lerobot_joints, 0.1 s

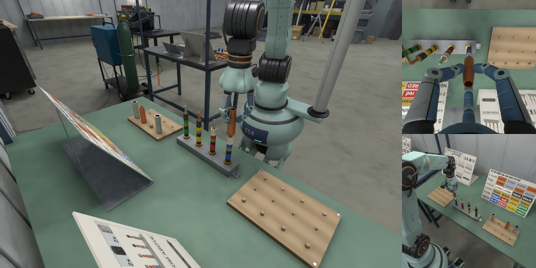R joints -15 5 106 -3 60 -45, 401 106 209, 0 0 -100, 49 87 0, 19, tips 0 -18 146, 15 8 146, -16 8 146. Torso joints 251. Base. Camera 833 404 496, -59 -58 -56, -71 70 2
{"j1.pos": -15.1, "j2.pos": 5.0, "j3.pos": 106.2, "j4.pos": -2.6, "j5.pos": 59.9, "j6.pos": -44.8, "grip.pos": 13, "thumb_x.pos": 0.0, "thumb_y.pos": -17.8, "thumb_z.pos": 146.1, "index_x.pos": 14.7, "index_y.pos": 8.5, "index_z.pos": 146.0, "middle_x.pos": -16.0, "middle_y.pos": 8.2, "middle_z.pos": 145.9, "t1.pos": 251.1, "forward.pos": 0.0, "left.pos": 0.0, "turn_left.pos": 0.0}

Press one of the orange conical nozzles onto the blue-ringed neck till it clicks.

{"j1.pos": -15.0, "j2.pos": 5.2, "j3.pos": 106.6, "j4.pos": -2.6, "j5.pos": 59.2, "j6.pos": -44.8, "grip.pos": 3, "thumb_x.pos": 0.0, "thumb_y.pos": -5.2, "thumb_z.pos": 140.5, "index_x.pos": -0.3, "index_y.pos": -0.3, "index_z.pos": 137.5, "middle_x.pos": -1.8, "middle_y.pos": -0.7, "middle_z.pos": 138.1, "t1.pos": 251.1, "forward.pos": -0.1, "left.pos": -0.2, "turn_left.pos": 0.0}
